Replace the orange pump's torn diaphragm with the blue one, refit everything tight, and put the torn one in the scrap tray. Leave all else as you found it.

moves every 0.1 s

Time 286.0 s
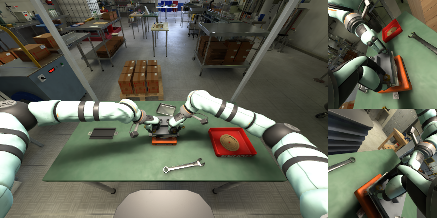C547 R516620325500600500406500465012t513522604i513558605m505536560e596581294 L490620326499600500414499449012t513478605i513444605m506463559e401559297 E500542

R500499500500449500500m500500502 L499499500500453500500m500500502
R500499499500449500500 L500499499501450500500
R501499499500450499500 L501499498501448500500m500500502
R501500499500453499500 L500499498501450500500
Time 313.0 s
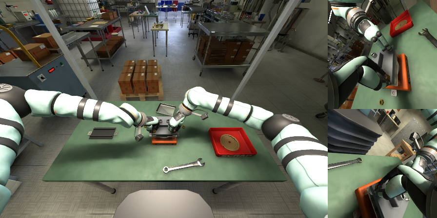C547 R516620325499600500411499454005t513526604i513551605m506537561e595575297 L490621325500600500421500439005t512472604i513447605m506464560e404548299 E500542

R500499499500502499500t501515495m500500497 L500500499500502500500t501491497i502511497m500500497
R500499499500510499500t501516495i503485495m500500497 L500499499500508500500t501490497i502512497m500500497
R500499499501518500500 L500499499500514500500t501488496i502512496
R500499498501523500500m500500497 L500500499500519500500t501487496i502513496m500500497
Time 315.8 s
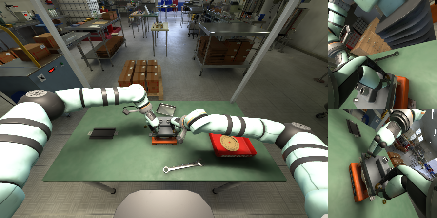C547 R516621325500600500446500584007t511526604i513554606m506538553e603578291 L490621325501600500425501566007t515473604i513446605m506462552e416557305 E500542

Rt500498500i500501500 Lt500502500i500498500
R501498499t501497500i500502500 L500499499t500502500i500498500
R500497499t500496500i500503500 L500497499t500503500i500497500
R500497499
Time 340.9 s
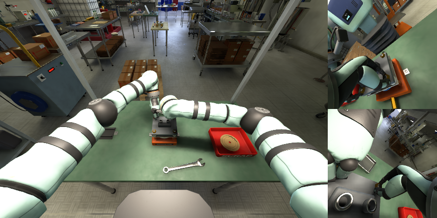C547 R517620346500600500541500591004t515528604i513552605m506538553e579574303 L491621347500600499471501596005t514473604i513448605m506462553e453567307 E500542

Rt499511496i503485494
hold
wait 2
R500498498
hold
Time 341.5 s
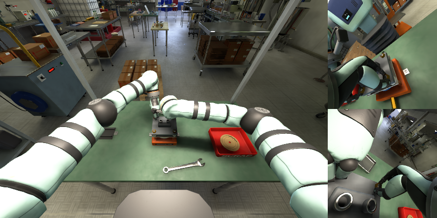C547 R517620346500600500541500591005t515528604i514552605m506538553e579574303 L491621347500600500470500595005t514473604i513448605m506462553e453567307 E500542

hold
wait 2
Rt499506499i501493498 Lt500493498i501507498
R499497498500498500500t500501500i500499500 L499498497500498500500t501500500i500501500
R499496498500488500500t500499500i500501500 L499497497500488500500t500501500i500499500
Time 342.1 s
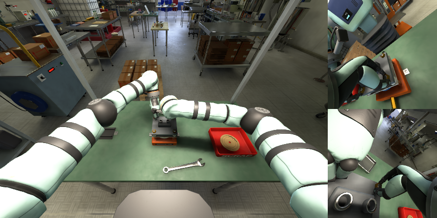C547 R517620346500600500540500591006t515527604i514553605m506538553e579574303 L491620347500600499469501595006t514473604i513448605m506462553e453567307 E500542

R500496498500476499500t500498500i500501500 L499497498500476500500t500501500i500498500
R500497499500463499500 L499497498501463500500t500501500i500498500
R500498499500453500500 L499497498501453500500t500502500i500498500
R499497499500449500500 L499497498500449499500
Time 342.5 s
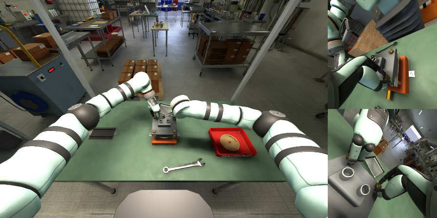C547 R517620346500600500488500599009t515525604i514556605m506538553e590574299 L491620347499600500425499566010t513476604i513445605m506462553e433572306 E500542

R500498499499449500500 L500498498500448499500
R500499499499451501500i500499499 L501498498500447499500i500499500m500500502
R500499499499453501500 L501498499500448499500t500501500m500501505
R500499499499454501500 L500499500500449499500m500501506
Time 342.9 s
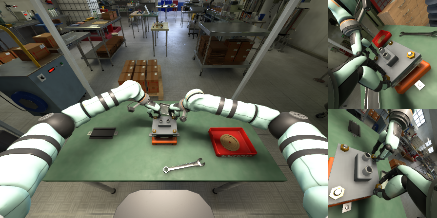C547 R516620346501600500423501564008t515525604i514555605m506538553e598571296 L491620347499600500400499492011t513477604i513444605m506463555e414576299 E500542

R500499498499454501500 L499499500500451499500i500499500m500501506
R500498498500452500500 L500498499500453499500
R500498498500449500500t500498500m500499503 L500498500500454500500
R500499499500447500500t499498500i500501501m500499504 L499498500500452500500t499501500m500500502
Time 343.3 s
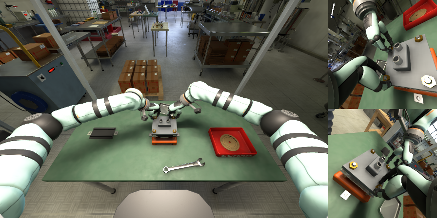C547 R517620346500600500400500496008t515525604i514554604m506537553e592572299 L491620347500600499431499428011t513478604i513443605m506464561e409573298 E500542

R500499499500447500500t499498500 L499499500501451500500
R500499499499447500500i499501500m500500504 L500499499501449500500
R500499499500448499500t499499500i499501500m500500505 L500499498500448501500
R500499499501451499500 L500499498500452501500
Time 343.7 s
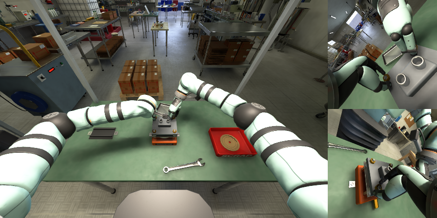C547 R517620346499600500434499425010t514523604i513555605m506537559e570570306 L491620347501600499501499400012t513478604i513443605m506464562e419576301 E500542

R501499498500458499500t499499500 L500500498501459501500
R501499497500475498500 L500499498501476501500
R500499497501491498500m499500501 L500499498500491501500
R501498498
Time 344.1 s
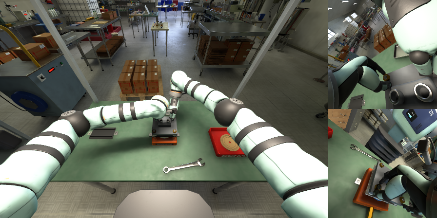C547 R516620346499600499468499405012t513522604i513556605m506537561e556567307 L491620347501600501540500408012t513478604i513443605m506464562e428577303 E500542

Rm500500501
Rm500500501
hold
hold
